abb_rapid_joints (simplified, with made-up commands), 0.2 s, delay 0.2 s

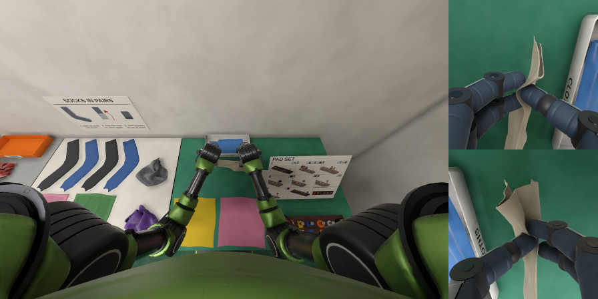R joints -19 -2 109 -15 -67 -158, 509 -106 951, 5 0 -100, -100 4 -5, 0, tips 0 3 143, 12 11 147, -12 20 144. L joints -25 1 106 -18 -68 -154, 509 59 951, 5 0 -100, 100 0 5, 0, tips 0 6 141, 12 -7 145, -12 -6 145. Torso joints 738. Base. Head 0 58. Camera 102 0 1729, 53 0 -85, 0 -100 0
T_ROB_R: MoveAbsJ [-18.7,-1.6,109.1,-15.2,-67.3,-157.9], v10, fine, tool0;
T_ROB_R: g_MoveTo 0.0;
T_ROB_R: Set_thumb [0.0,3.3,142.8];
T_ROB_R: Set_index [11.5,11.3,146.9];
T_ROB_R: Set_middle [-11.5,19.9,144.1];
T_ROB_L: MoveAbsJ [-25.2,1.0,106.2,-18.3,-68.4,-153.9], v10, fine, tool0;
T_ROB_L: g_MoveTo 0.0;
T_ROB_L: Set_thumb [0.0,6.1,141.3];
T_ROB_L: Set_index [11.5,-6.6,144.7];
T_ROB_L: Set_middle [-11.5,-5.9,145.1];
Set_torso [738.1];
Set_base [0.0,0.0,0.0];
Set_head [0.0,58.0];

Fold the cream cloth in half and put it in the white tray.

T_ROB_R: MoveAbsJ [-17.1,5.1,106.8,-14.4,-68.4,-160.6], v150, fine, tool0;
T_ROB_R: Set_thumb [0.0,20.4,131.7];
T_ROB_R: Set_index [11.5,-11.3,137.1];
T_ROB_R: Set_middle [-11.5,13.9,142.1];
T_ROB_L: MoveAbsJ [-22.7,7.2,104.3,-18.0,-69.2,-156.3], v150, fine, tool0;
T_ROB_L: Set_thumb [0.0,-6.9,134.8];
T_ROB_L: Set_index [11.5,6.6,138.2];
T_ROB_L: Set_middle [-11.5,8.0,138.4];
